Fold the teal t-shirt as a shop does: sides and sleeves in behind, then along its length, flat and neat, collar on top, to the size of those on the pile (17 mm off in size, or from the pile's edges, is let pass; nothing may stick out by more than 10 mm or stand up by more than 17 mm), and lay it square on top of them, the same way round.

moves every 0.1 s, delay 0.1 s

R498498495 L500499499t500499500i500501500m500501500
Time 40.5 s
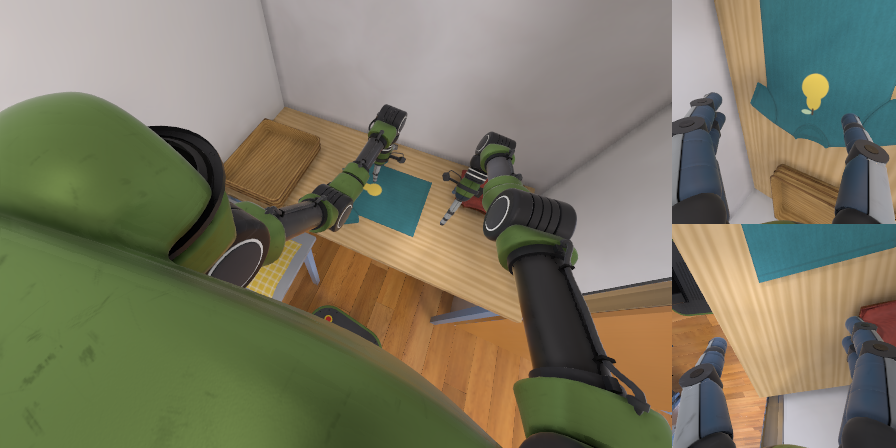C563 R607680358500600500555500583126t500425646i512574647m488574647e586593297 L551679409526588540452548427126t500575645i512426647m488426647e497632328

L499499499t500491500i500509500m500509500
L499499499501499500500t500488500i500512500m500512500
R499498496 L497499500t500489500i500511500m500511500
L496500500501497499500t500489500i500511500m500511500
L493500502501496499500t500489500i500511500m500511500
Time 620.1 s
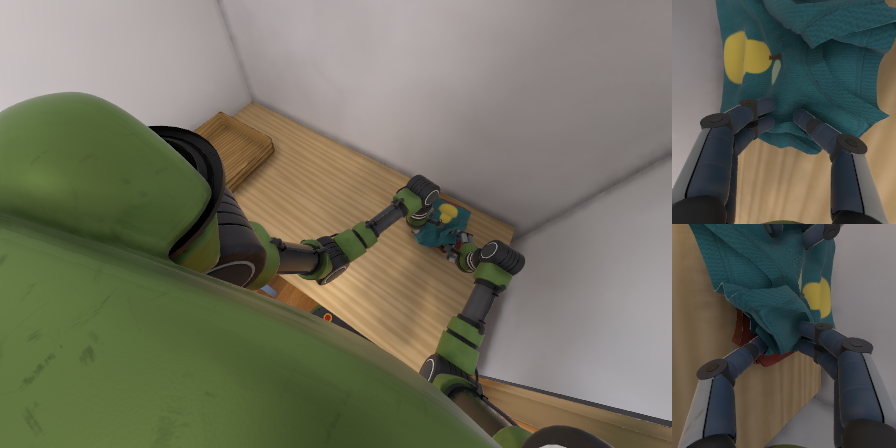C563 R609693330509564576533426558027t500477646i512522647m488522646e562656226 L586693351552580530458554427020t500519646i512482647m488482647e494649298

R494499488
R494499487499500500500i500498500m500498500
R493498486498500501500t500500501
R494496486497500501500
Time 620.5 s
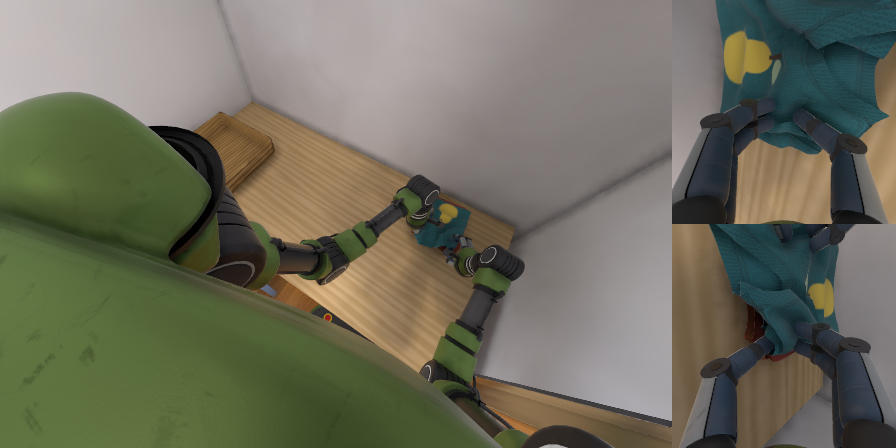C563 R607693326509564576533426559017t500484644i512519646m488518645e560657223 L586693351552580530458554427020t500519646i512482647m488482647e494649298

R494493486497500501500t500499501i500501501
R494490488497500501500m500500501
R495486491498500501500
R497483497498500502500
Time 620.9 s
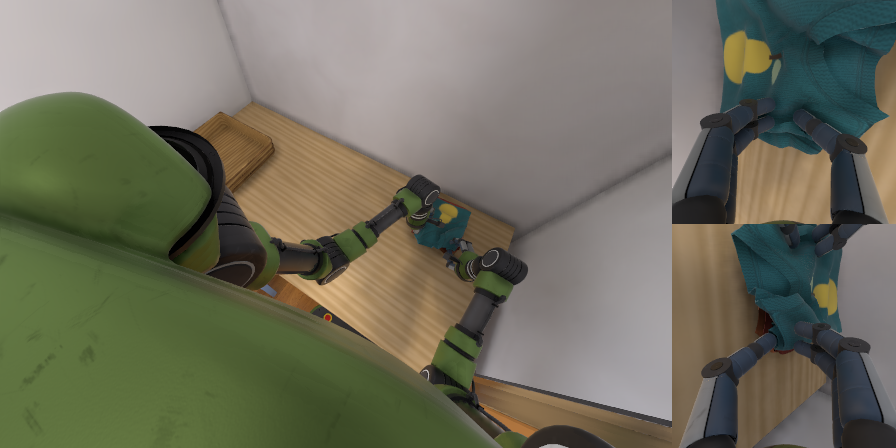C563 R605691322508567574534429561019t500483645i512520647m488518646e558657221 L586693351552580530458554427020t500519646i512482647m488482647e494648298

R499481503498500502500t500495501i500501500m500503500
R501481510497500502500
R503484514496500502500
R504487518496500502500
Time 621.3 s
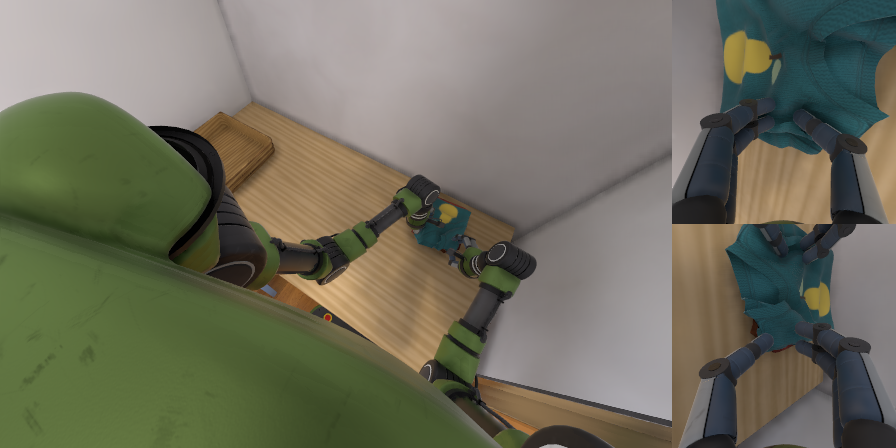C563 R605685323507569572536431563024t500479646i512520647m488520646e560656224 L586693351552580530458555427020t500519646i512482647m488482647e494648298

R505491519496500502500
R505495518497500502500
R504497515
R503499509499500501500
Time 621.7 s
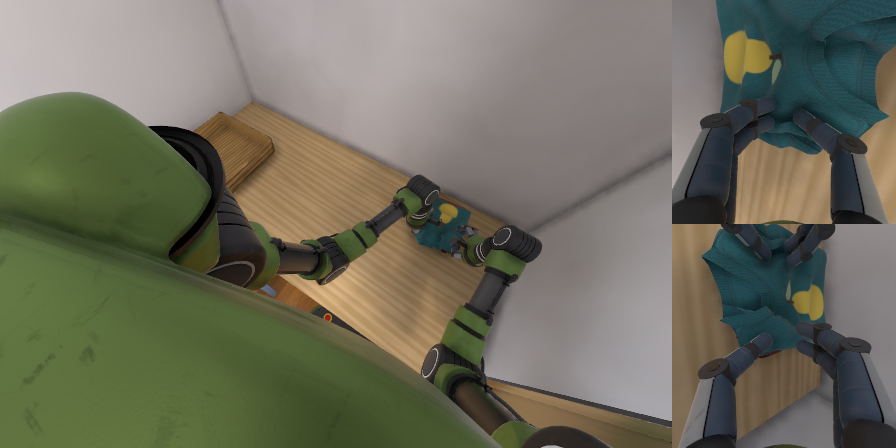C563 R607682330505573568538435566026t500478646i512521647m488521646e566654233 L586693351552580530458554427020t500519646i512482647m488482647e494649298

R501499504
hold
hold
R499501500
R499502502
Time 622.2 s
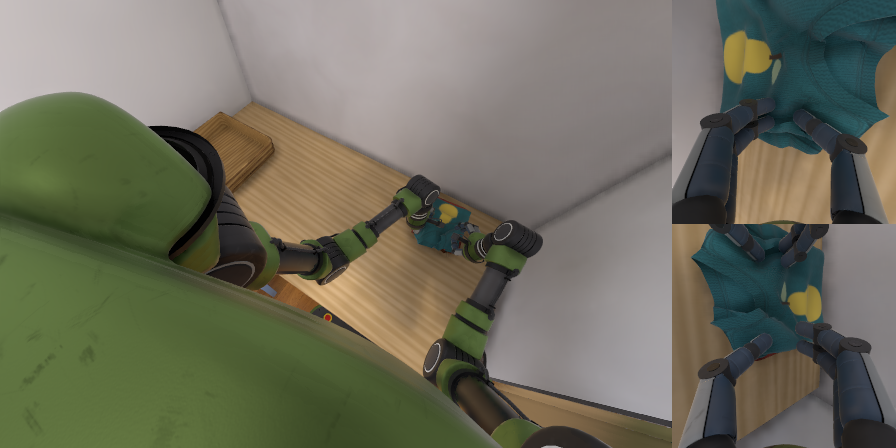C563 R607682331505573568538436567026t500478646i512521647m488521646e567654235 L586693351552580530458554427020t500519646i512482647m488482647e494649298

R498504506501500499500
R498505509502500498500 Lt500504501
R498506511
R498507511502500499500
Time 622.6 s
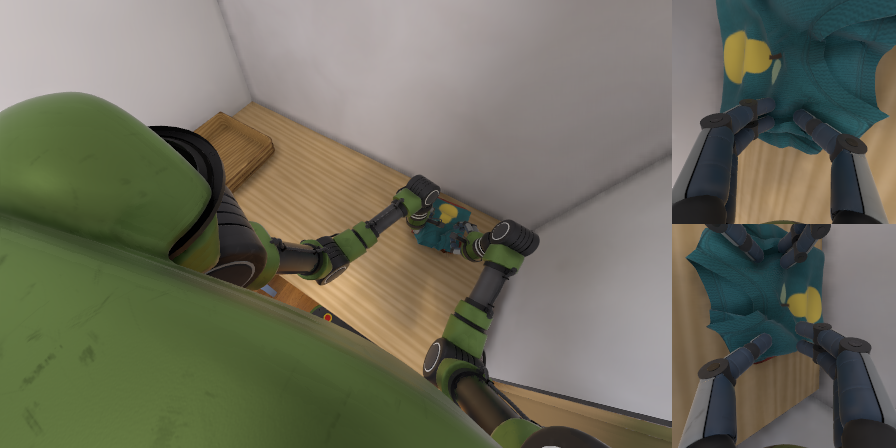C563 R607683333505573569537435566026t500478646i512521647m488521646e567654235 L586693351552580530458554427020t500519646i512482647m488482647e494649298

R499509509
R500511507500500500500 Lt500503501
R500513504498500501500
R500513502
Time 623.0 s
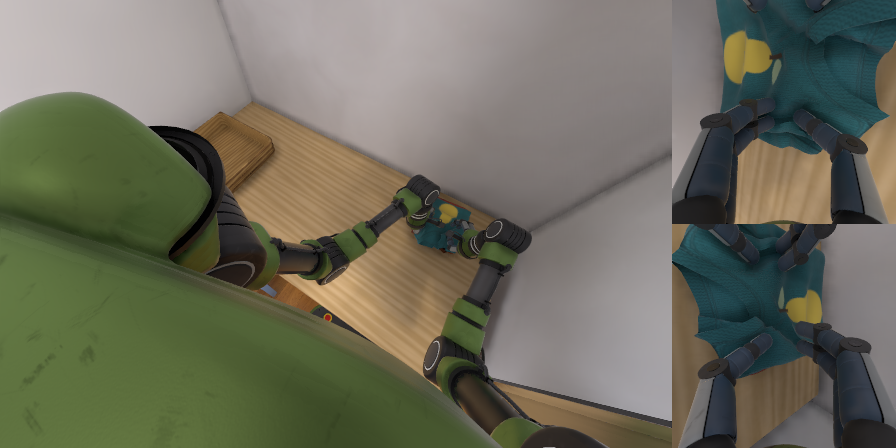C563 R607687336506572570537434565026t500478646i512521647m488521646e567654236 L586693351552580530458555427020t500519646i512482647m488482647e494649298

R499510501498500501500
R499506500
R500503499
R501501498
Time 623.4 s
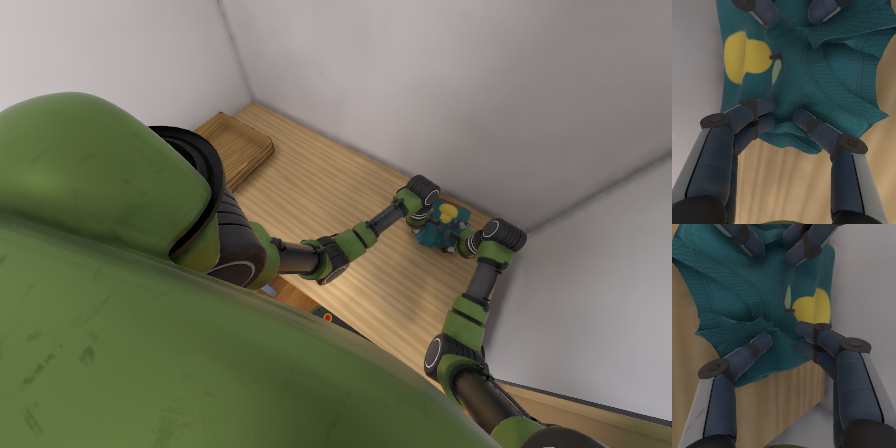C563 R607690337505573568538436567026t500478646i512521647m488521646e567653237 L586693351552580530458555427020t500519646i512482647m488482647e494649298

R503500498
R505500497
R507500496
R507500496
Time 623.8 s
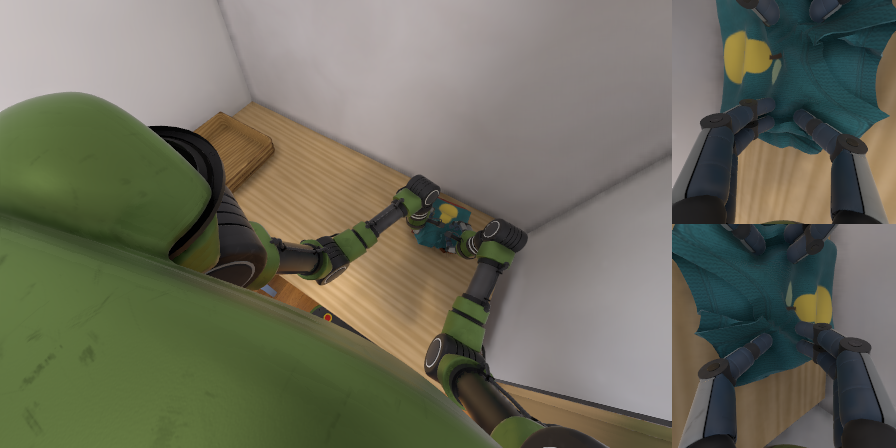C563 R608691336505573568538436567025t500478646i512521647m488521646e568653237 L586693351552580530458555427020t500519646i512482647m488482647e494649298

R507500496
R507500496t500499499
R507500496
R507500496
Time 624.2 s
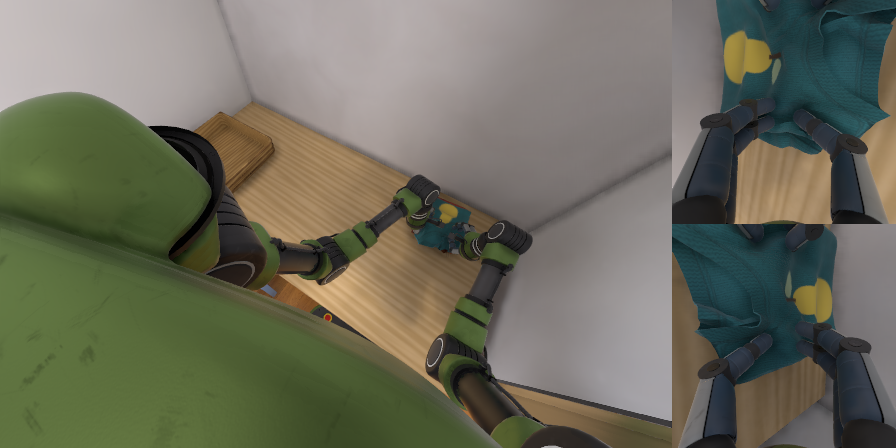C563 R610691335505573568538436567026t500478645i512521647m488521646e568653237 L586693351552580530458555427020t500519646i512482647m488482647e494649298

R505500497
R503499498
R501499499t500500501 Lt500502501
hold
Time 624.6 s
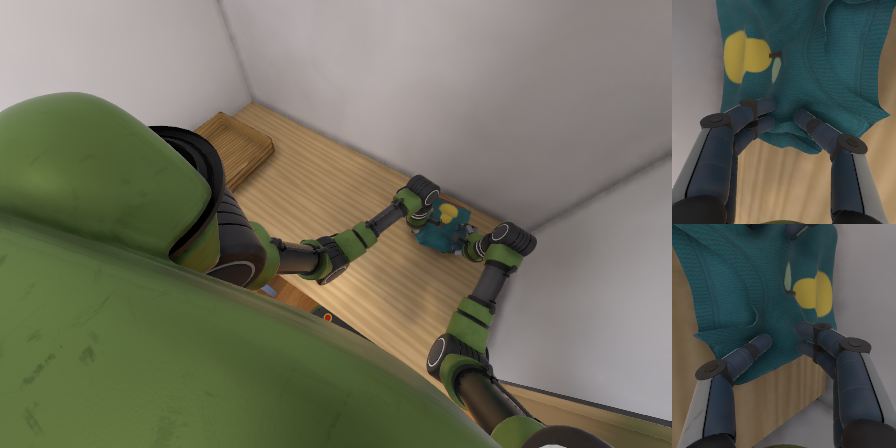C563 R613691334505573568538436567026t500477645i512521647m488521646e569653237 L586693351552580530458555427020t500519646i512482647m488482647e494649298

hold
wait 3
Lt500512500i500492500m500492500
Rt500501500 L499499499t500521500i500485500m500485500
R499501500 L499497499t500523499m500486500
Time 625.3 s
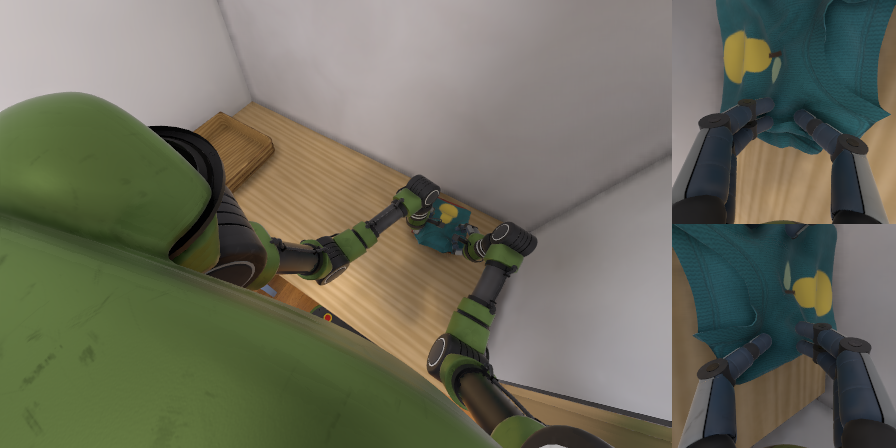C563 R613691334505573568538436567026t500477646i512521647m488521646e569653237 L586693351552580530458555427026t500521645i512479647m488479647e494649298

R499501500499501500500 L499495499t500522500
R499502499 L498492498t500519500
R500501499 L498490498
R500502500 L497489499496496499500t500511500
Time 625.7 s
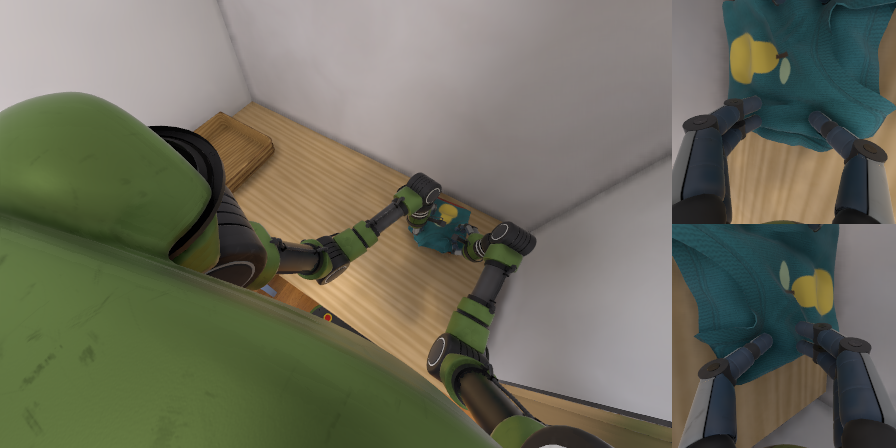C563 R613692334505574567538436567025t500479646i512521647m488521646e569653237 L586690351552580531458555427054t500539644i512467647m488467647e494648298

Rt500499500 L498489500493491498500t500506500
L497490502489486497500t500501501
L497493502487484496500t500493501
L496495503486483496500t500489501
